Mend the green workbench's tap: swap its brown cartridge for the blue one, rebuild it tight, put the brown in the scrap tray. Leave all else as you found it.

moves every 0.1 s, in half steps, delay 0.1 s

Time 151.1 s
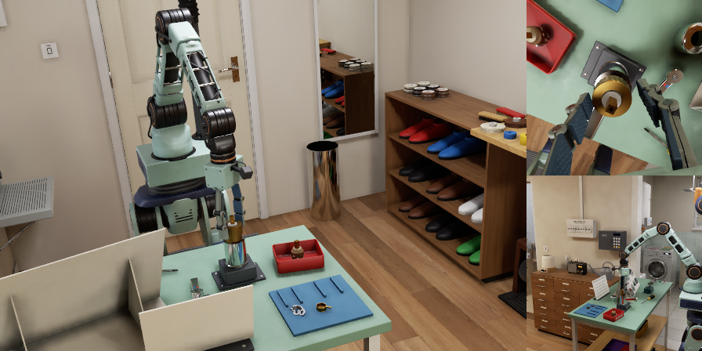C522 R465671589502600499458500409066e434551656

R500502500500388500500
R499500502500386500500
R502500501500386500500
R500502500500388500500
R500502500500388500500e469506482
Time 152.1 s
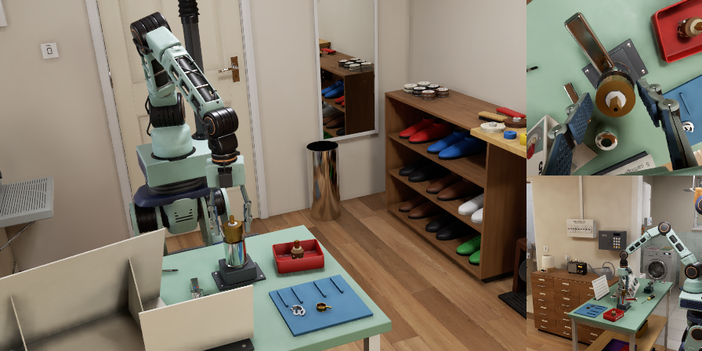C522 R465672589501600499599499513066e419554648

R500500500500388500500
R500500500500386500500
R502500501500388500500
R500502500500388500500e465518480
R500502500500388500500
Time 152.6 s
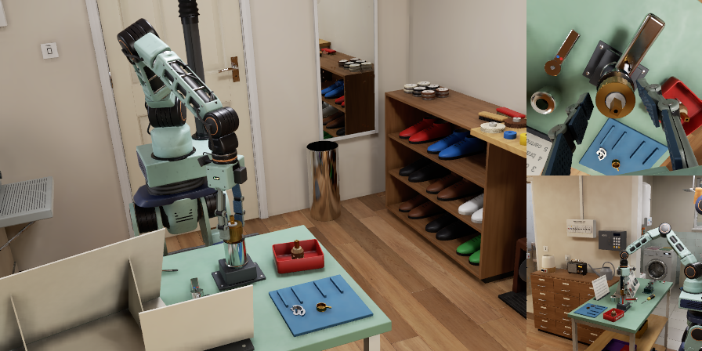C522 R465671589501600499536501593066e411558644

R500500500500388500500
R502500501500388500500
R500500500500388500500e465528480
R500502500502388501500
R500502500502386501500
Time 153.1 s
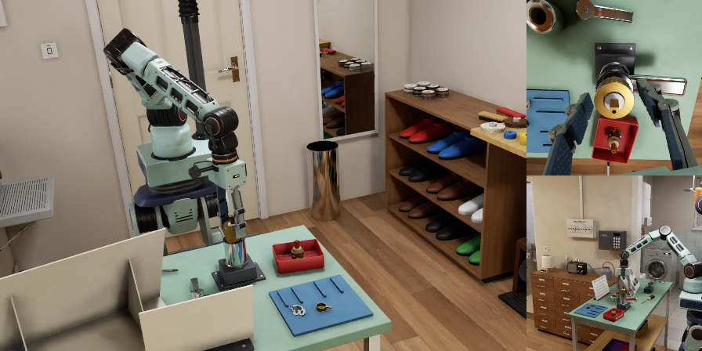C522 R465671589501600498437502577066e402564639

R502500501500386500500
R500500500500388500500e471532483
R500500500500388500500
R500502500500388500500
R502500501500392500500e477534483
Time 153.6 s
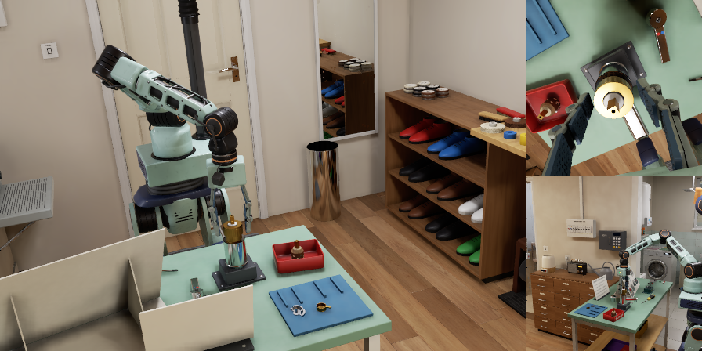C522 R465671589501600499402501481066e394572634

R502500501500408500500
R500502500500432500469
R500502500500462500500
hold
hold
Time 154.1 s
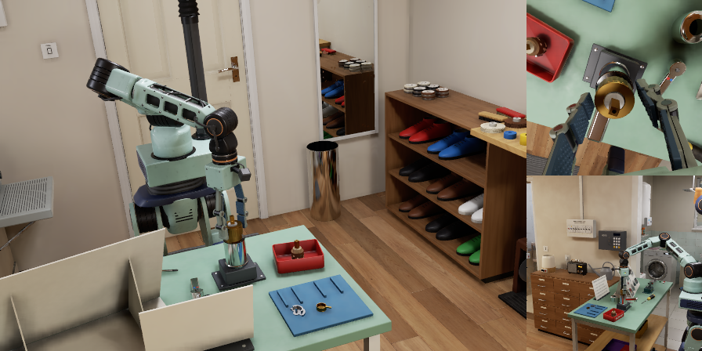C522 R465672589501600499440500420060e390579631

hold
hold
R500500500500504500500
R500500500500526500500
R500500500500554500500
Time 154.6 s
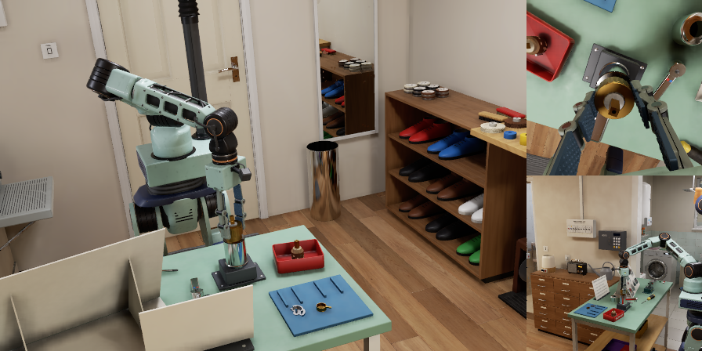C522 R465672589501600499439500421048e390578631

R500500500500582500500e513480510
R500500500500602500500
R500500500500612500500
R500500500500614500500
R500500500500614500500e523470517
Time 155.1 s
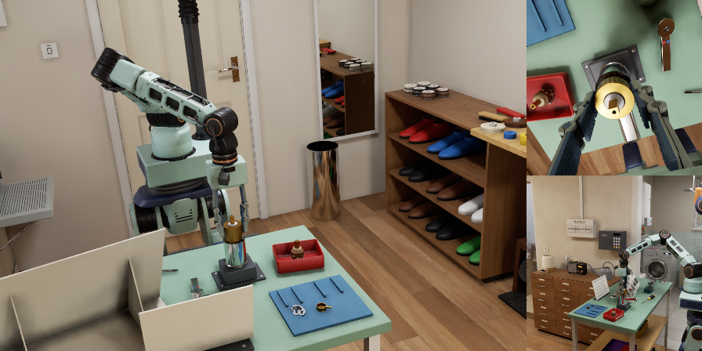C522 R465672589501600499401501486048e395572634

R500498500500612500500
R500498500500614500500
R498498499498612499500
R498498499498614499500e527474518
R498498499498614499500
